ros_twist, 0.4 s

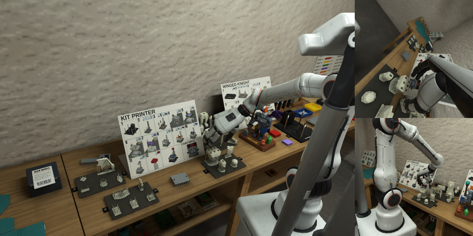R 458 179 132, 34 9 -94, -25 97 0, 78, tips 21 16 176, 33 116 178, 9 116 178, -14 57 94, -30 56 84. Base. Camera -479 646 853, 83 -22 -51, -22 -97 6

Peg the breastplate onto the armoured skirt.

twist: {linear: {x: -0.005, y: 0.030, z: -0.026}, angular: {x: 0.00, y: -0.02, z: 0.07}}
gripper: {position: 0.078}
thumb: {thumb_x: 0.000, thumb_y: 0.000, thumb_z: 0.000}
index: {index_x: 0.000, index_y: 0.000, index_z: 0.000}
middle: {middle_x: 0.000, middle_y: 0.000, middle_z: 0.000}
ring: {ring_x: 0.000, ring_y: 0.000, ring_z: 0.000}
little: {little_x: 0.000, little_y: 0.000, little_z: 0.000}
cmd_vel: {linear: {x: 0.000, y: 0.000}, angular: {z: 0.000}}
